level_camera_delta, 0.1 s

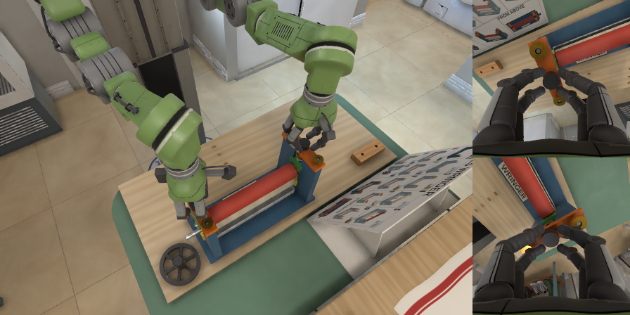R -102 562 257, 0 100 0, 3 0 -100, 20, tips 19 -18 146, 18 18 146, -18 17 147, -18 -18 146. L 152 562 414, 0 100 0, -99 0 -17, 19, tips 18 18 147, 18 -17 147, -18 -18 147, -18 17 147. Base. Camera 800, -2 83 55, 100 3 0

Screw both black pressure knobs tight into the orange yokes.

R499492500500479500499t500501500i500499500m500500500r500500500 L500492500500479500501t500499500i500501500m500500500r500499500 B500500500
